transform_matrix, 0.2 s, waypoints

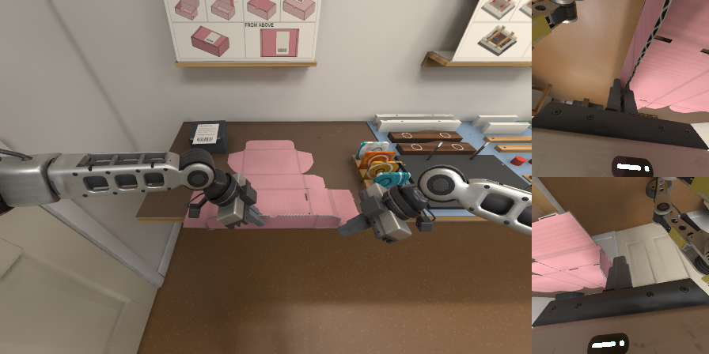R 350 -187 47, -1 57 -82, -100 -1 0, 0. L 380 16 45, 0 -53 -85, 100 1 -1, 3. Base. Head 0 47. Camera 120 0 480, 68 0 -73, 0 -100 0
right matrix: 0.007 -1.000 -0.006 0.350 -0.818 -0.009 0.575 -0.187 -0.575 0.001 -0.818 0.047; gripper: 0.000
left matrix: -0.012 1.000 0.001 0.380 0.849 0.011 -0.528 0.016 -0.528 -0.006 -0.849 0.045; gripper: 0.003
base: 0.000 0.000 0.000
head: 0.000 0.820

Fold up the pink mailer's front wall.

right matrix: 0.004 -1.000 -0.004 0.363 -0.820 -0.006 0.573 -0.184 -0.573 0.001 -0.820 0.045; gripper: 0.010
left matrix: -0.008 1.000 0.003 0.380 0.849 0.008 -0.529 0.015 -0.529 -0.002 -0.849 0.046; gripper: 0.001
head: -0.014 0.806
